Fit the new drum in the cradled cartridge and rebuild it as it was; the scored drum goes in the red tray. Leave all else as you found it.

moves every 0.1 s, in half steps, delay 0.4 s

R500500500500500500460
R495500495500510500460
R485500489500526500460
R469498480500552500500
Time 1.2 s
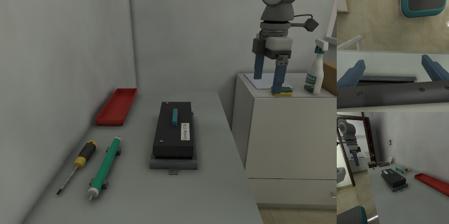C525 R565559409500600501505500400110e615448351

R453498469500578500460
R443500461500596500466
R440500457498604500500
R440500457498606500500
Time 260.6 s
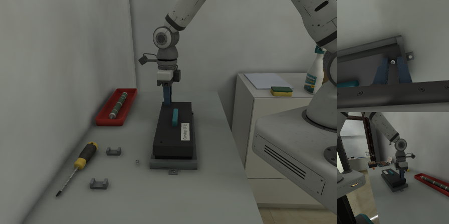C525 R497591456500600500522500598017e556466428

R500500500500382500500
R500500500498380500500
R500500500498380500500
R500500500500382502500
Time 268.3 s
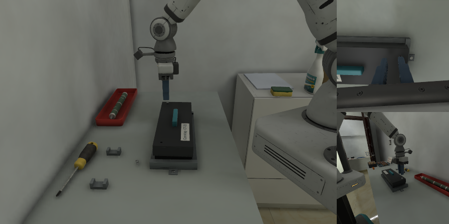C525 R495583450500600500486500599020e559463425

R479500435500384500500
R479500435498384500500
R479500435498384500500
R478500433498382502500
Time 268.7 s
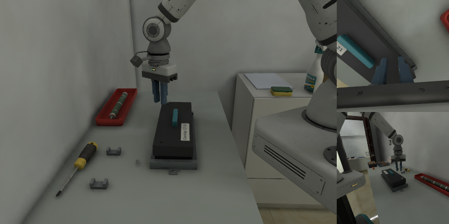C525 R490583437500600500417500556020e558462418

R478500433498382502500
R479500435500384500500
R479500435500384500500
R479500435498384500500
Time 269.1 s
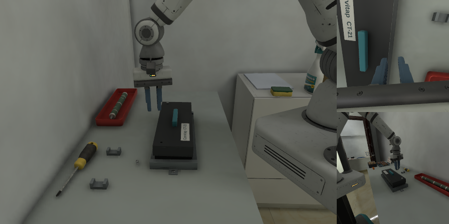C525 R486583423500600500403500476020e555463412

R479498435498384500500
R479498435500384500500
R479504435500384502500
R480524441498394500500
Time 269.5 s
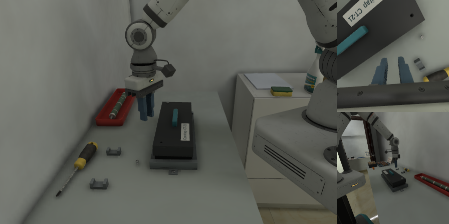C525 R481583409500600500454500411020e553464406

R484546450498410500500
R490570469500446500500
R496580489500478502500
R500570500
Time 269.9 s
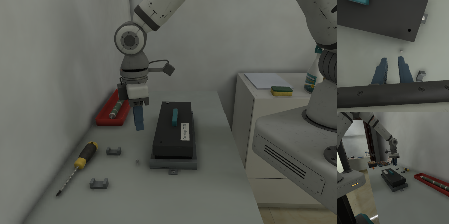C525 R476583396500600500534500406020e550466399

R500550502
R500524500500500500500
R500508500
hold
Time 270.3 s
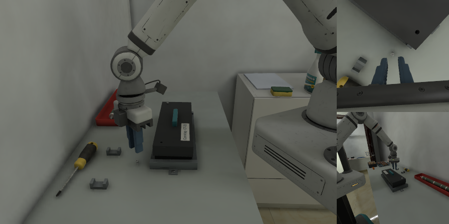C525 R475598390500600500563500423020e543473396

hold
R500508500
R500516500
R500520500
R500516500
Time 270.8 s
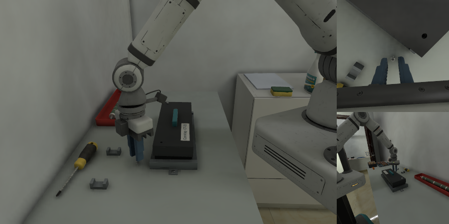C525 R474603390500600500563500423020e539477395

R502510500
hold
R500500500
R500498500500500500480
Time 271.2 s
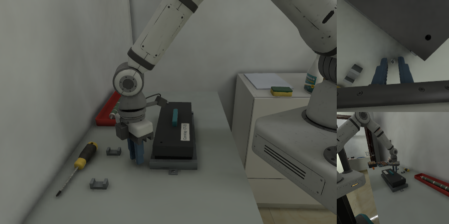C525 R474606390500600500563500423020e538478395

hold
R500500500
hold
hold
hold
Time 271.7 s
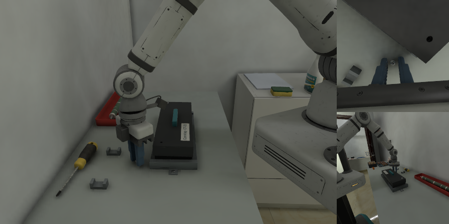C525 R475607390500600500563500423020e537479395

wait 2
R500484500
R500462500
R500424500
R502400500500492500500
R512408500500454500500
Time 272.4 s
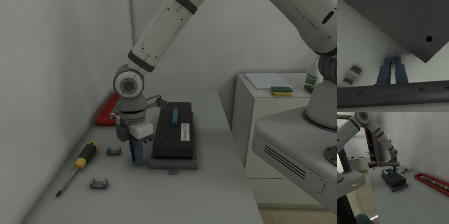C525 R475607390500600500563500423008e537479395

R523438501500414500500
R529472502500390500500
R531490502500382500500
R533500499500378500500
